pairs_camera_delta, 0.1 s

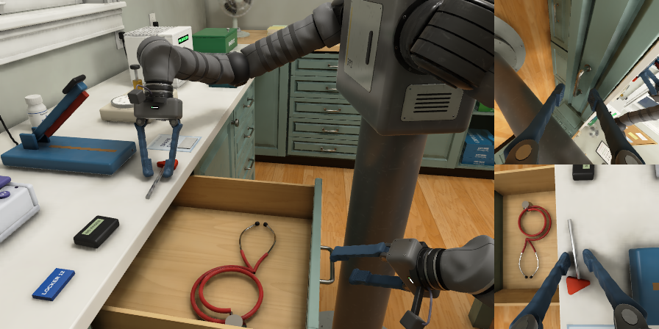R -201 14 825, -2 100 7, -100 -3 8, 28. L 199 198 715, -57 19 80, -62 -74 -26, 51. Camera 588, -2 -88 -47

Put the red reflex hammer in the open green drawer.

R: position x=+0 y=+1 z=+0 rotation rx=+0.0 ry=+0.0 rz=+0.1 grip=-10 | L: position x=+28 y=-9 z=-39 rotation rx=+0.4 ry=-0.1 rz=+0.2 grip=+10
